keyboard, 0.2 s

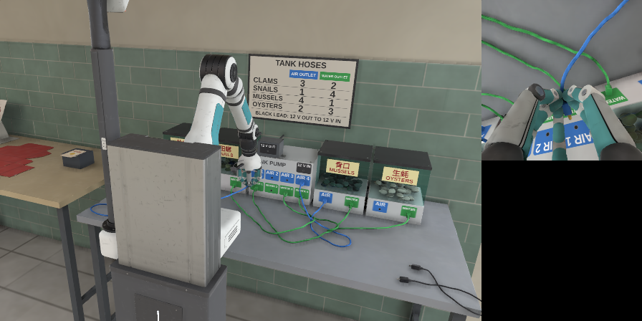R 56 646 1511, 7 98 20, 8 -20 98, 12, tips 0 -12 145, 12 -1 144, 12 10 146, -13 6 144, -5 -3 141. Base. Camera 751, 1 34 94, 100 -2 0

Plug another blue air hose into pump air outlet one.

> d6 f4 w11 i1 q1 l1 x12
